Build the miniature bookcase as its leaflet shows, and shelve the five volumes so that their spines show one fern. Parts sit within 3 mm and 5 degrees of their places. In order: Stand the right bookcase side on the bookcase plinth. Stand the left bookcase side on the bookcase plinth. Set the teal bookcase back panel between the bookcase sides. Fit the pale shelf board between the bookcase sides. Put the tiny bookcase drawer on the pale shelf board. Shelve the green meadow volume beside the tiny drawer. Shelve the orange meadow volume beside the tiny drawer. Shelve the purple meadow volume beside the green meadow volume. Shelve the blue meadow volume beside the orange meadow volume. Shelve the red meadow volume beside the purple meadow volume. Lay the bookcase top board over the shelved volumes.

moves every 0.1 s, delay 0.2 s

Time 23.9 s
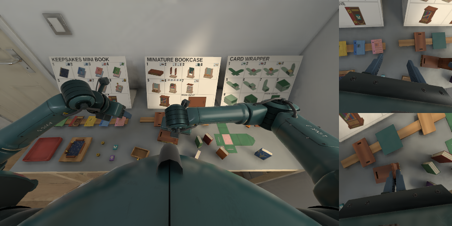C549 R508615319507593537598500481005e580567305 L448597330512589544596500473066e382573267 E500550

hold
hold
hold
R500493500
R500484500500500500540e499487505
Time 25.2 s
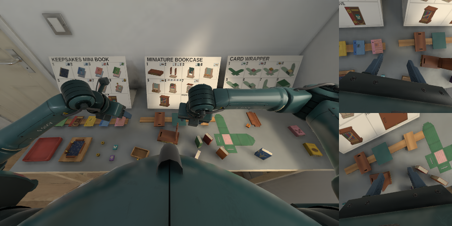C550 R526601324506593537599501483064e595552303 L448597330512589544596500473066e382573267 E500550

R555503516
R556505516500498499500
R555506516
R554507516501498500500
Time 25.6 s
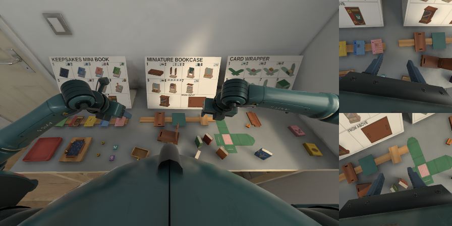C549 R549602331505593537599501486064e615549287 L448597330512589544596500473066e382573267 E500550

R554508516
R555509516500498500500
R554510516
R555511516500498499500
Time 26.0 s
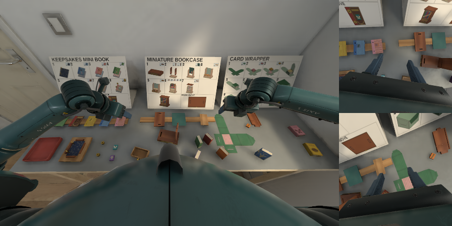C549 R571605338504593538599501488064e627547271 L448597330512589544596500473066e382573267 E500550

R554512515
R553514515501499500500
R552516515501498500500
R553517515
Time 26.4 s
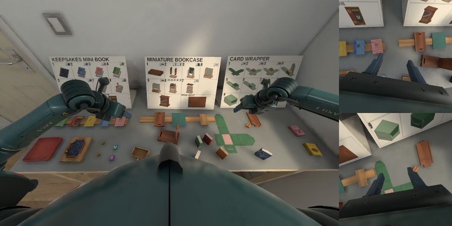C549 R594610345503593537600500491064e631545262 L448597330512589544596500473066e382573267 E500550

R552519515500498499500
R548519514e498501505
R537516510
R526509507
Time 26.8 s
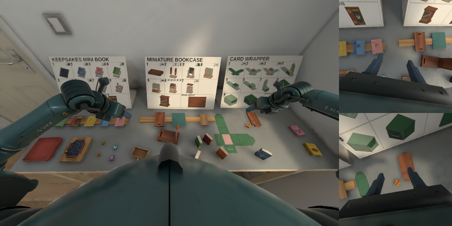C549 R615618352502593537600500494064e631546260 L448597330512589544596500473066e382573267 E500550

R512505503500499500500
hold
hold
hold
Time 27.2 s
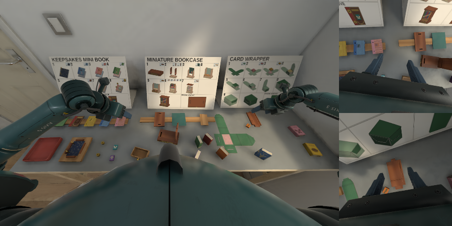C550 R625622354502593538600500495064e630547262 L448597330512589544596500473066e382573267 E500550

hold
R499507499
R498514498
R498521497
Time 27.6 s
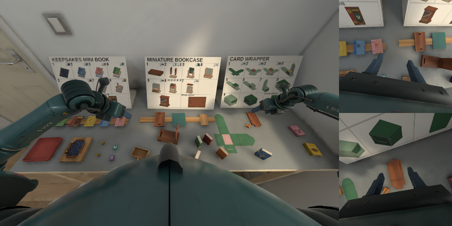C550 R625622354502593538600500495064e630547262 L448597330512589544596500473066e382573267 E500550

R498523497
R499522498
R499517500
R500511500
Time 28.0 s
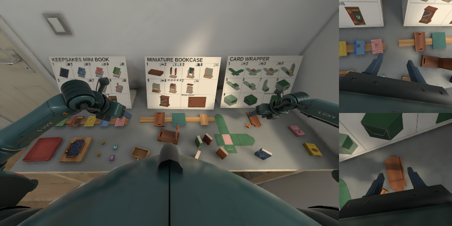C549 R624631353502593537600500495064e630549263 L448597330512589544596500473066e382573267 E500550

R500507500
hold
hold
hold
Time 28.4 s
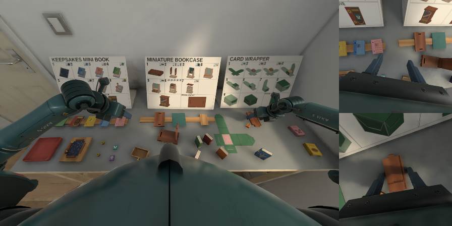C549 R624635353502593538600500495064e629551265 L448597330512589544596500473066e382573267 E500550

R500500500500500500485
hold
hold
hold
R500496500
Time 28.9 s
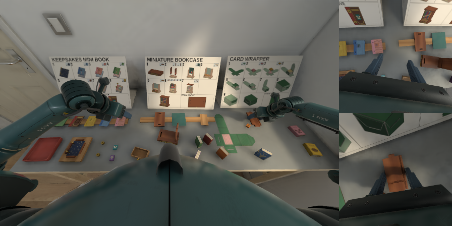C549 R624635353502593538600500495052e629551265 L448597330512589544596500473066e382573267 E500550

R500489500500500500497
R500479500
R500471500
R500473500
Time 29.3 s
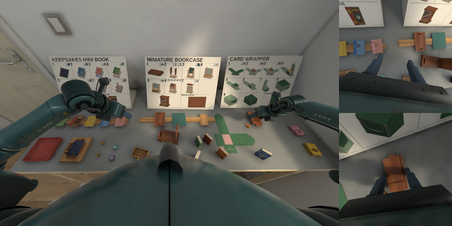C550 R624632353502593538600500495052e629551264 L448597330512589544596500473066e382573267 E500550

hold
R500497500
hold
hold
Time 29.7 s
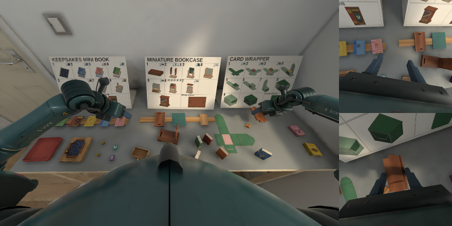C549 R624624353502593538600500495052e631548262 L448597330512589544596500473066e382573267 E500550

R492497499502498501500 L507497501499501498468
R481494498504495502500 L515492502497502495500
R468488497507492504500 L527485503495504491500
R457485495509489505500 L536481503493505489500
R451482494511487505500 L542478503493506488500
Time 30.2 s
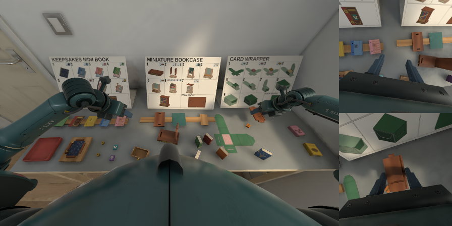C550 R620623353499592540600502498052e631547260 L451595330516589542596497471054e383574269 E500550

R449482494511487506500 L544477504493506487500
R449482494511487506500 L543477504492506487500
R448482494511486506500 L543477504492506486500
R449481493512486506500 L543477504492506486500
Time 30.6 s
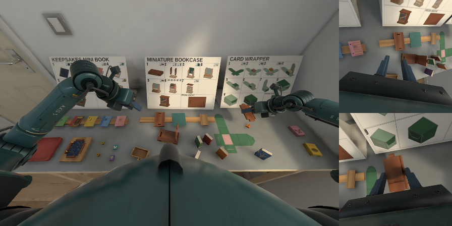C549 R601616350485584552599508515052e633545254 L467587332534589531591478465034e393576280 E500550

R448481492511487506500 L543476504492506487500
R448481493511487506500 L542476503493506487500
R448481493511486507500 L540477503493505487500
R449482492511486506500e499501506 L531483503495504490500
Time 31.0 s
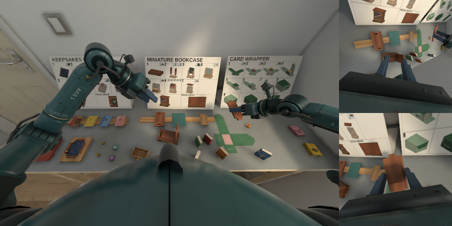C549 R580608347468573560593512535052e634545252 L485577333553583517581457461034e405576291 E500550

R448481492511487506500e498502509 L521488502496503493500
R448480492511487506500 L510494501
R449481491511487506500
R449481491511487506500
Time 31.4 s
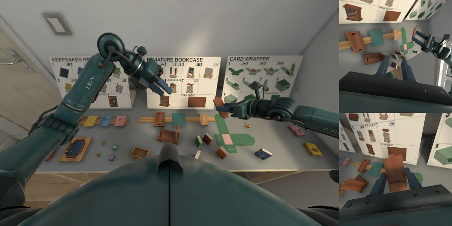C550 R558600344450560563583513554052e633546254 L498569334565576506571442460034e415576297 E500550

R449482491511487506500
R449481490511486506500 L500500500
R449480490511486506500
R450481490511487506500e487516523
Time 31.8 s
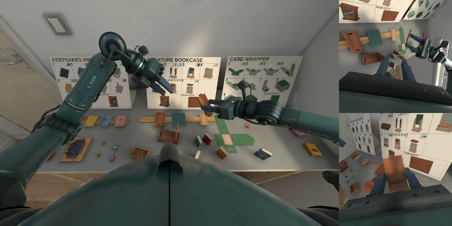C549 R537592340434545560570510571052e631551260 L499569334566575506571441460034e416576297 E500550

R452482490511488506500
R463486492508490505500
R475490495506493503500
R488495498
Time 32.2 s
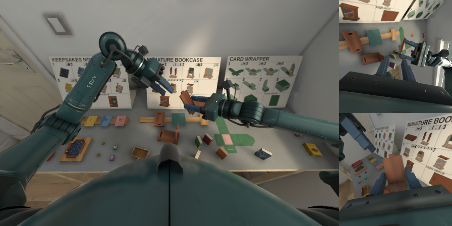C550 R516584335420529552555503584052e625558269 L499569334566575506571441460034e416575297 E500550

R496498499501499501500
hold
hold
L507503501
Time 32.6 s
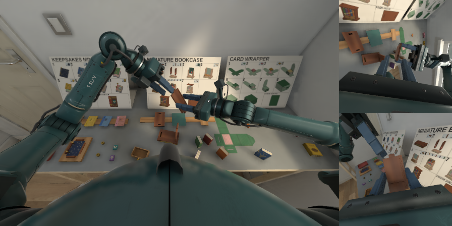C550 R509581334416524548549500587052e623561273 L499569334566575506571441460034e416575297 E500550

L514506502
L518511502
L518515501
L515516501
